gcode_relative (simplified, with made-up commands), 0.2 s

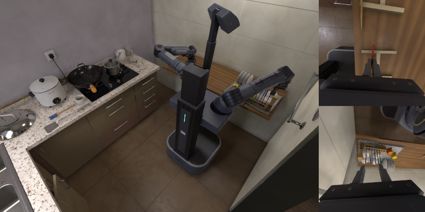R 189 -370 1048, 53 13 -84, -24 97 0, 40. L 335 358 795, 3 1 -100, 100 -3 3, 4. Base. Camera -914 -439 1782, 49 50 -72, 69 -73 -3

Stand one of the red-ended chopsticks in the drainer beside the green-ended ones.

T2 G91 G1 X9.9 Y-10.1 Z42.7 A1.9 B-5.0 C-5.0 S0.0
